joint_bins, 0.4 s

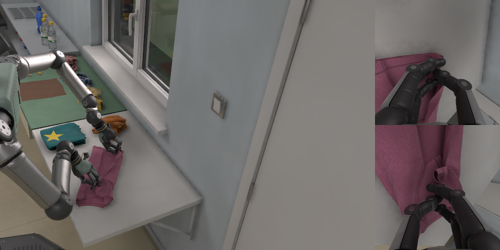R joints 35 19 -90 110 16 -101 89, 421 -1 796, 52 -17 -84, 79 -27 54, 0, tips 0 2 140, 23 -12 140, 0 15 150, -23 -11 140. L joints 74 56 -113 105 -23 -29 -77, 566 246 792, 51 -17 -84, 80 -27 54, 0, tips 0 -1 140, 23 6 141, 0 -16 149, -23 4 142. Torso joints 764. Base. Camera 321 -1327 2049, 31 77 -55, 95 -29 12

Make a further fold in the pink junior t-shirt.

128 127 125 126 128 129 130 0 128 128 128 128 128 128 128 128 128 128 128 128 127 128 128 127 129 128 127 0 128 128 128 128 128 128 128 128 128 128 128 128 128 128 128 128
